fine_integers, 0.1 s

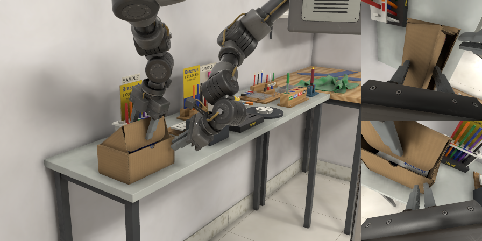R 457 42 75, 80 -9 -59, 19 -89 40, 11. L 544 97 129, 35 -10 -93, -89 26 -36, 57. Base. Camera -23 1189 537, 36 -88 -30, -93 -38 0
45688,4227,7494,25183,5231,12440,1131,54446,9676,12852,-17293,23121,-4340,5691,0,0,0

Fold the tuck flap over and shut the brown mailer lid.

45746,4205,7492,25179,5231,12434,1131,53722,9889,12004,-17551,23479,-3685,7005,-4,0,-1
